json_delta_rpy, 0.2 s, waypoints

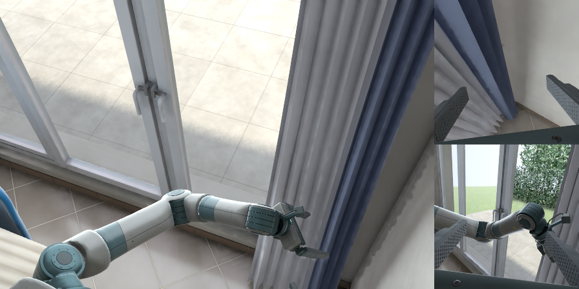R 513 -39 1437, 5 100 -9, 100 -5 -5, 128. L 777 139 1216, 68 -10 -72, -13 -99 1, 128. Camera 304 -334 2472, 21 57 -79, 92 -39 -3

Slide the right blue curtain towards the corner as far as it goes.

{"done": true}
